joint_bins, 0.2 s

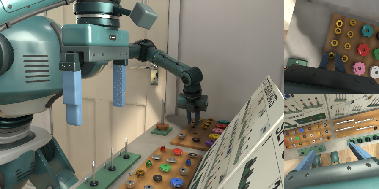R joints 89 43 -62 115 -78 115 -105, 379 -173 235, 0 0 -100, 0 -100 0, 110. L joints 102 76 -119 108 68 -86 -55, 398 473 37, 0 39 -92, 100 0 -1, 19. Torso joints 323. Base. Camera 589 -485 326, -40 90 -19, 91 41 2

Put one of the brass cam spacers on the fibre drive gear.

128 128 128 128 128 128 128 255 140 138 137 148 133 106 130 21 128 128 128 128
